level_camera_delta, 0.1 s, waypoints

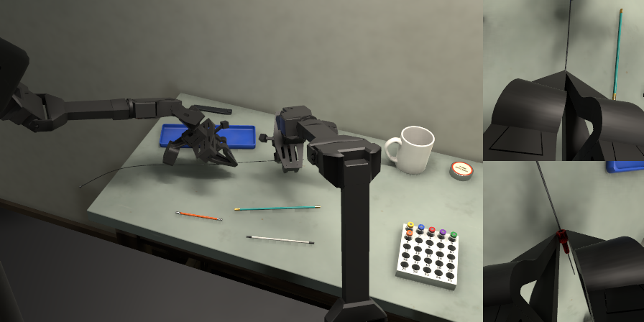R 115 937 1085, -6 93 37, -11 -37 92, 9. L -4 939 1068, 66 74 -10, 6 -18 -98, 0. Camera 984, 1 66 75, 100 -2 0

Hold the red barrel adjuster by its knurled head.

R500505500500500500498 L506504501500500498500
